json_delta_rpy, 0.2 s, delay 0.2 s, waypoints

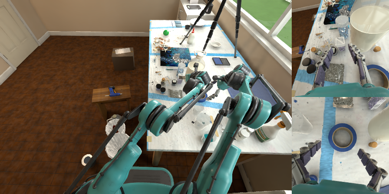R 668 -431 65, 11 40 -91, 96 -29 -1, 116. L 770 -270 126, 75 12 -65, 16 -99 0, 54. Camera 53 -2 787, 62 2 -79, 3 -100 0

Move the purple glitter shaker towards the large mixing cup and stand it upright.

{"right": {"position": {"x": 6.0, "y": -1.7, "z": -8.9}, "rotation": {"roll": 0.2, "pitch": -0.5, "yaw": 1.2}}, "left": {"position": {"x": 4.3, "y": 0.2, "z": -3.4}, "rotation": {"roll": 0.1, "pitch": -0.4, "yaw": 0.0}}}
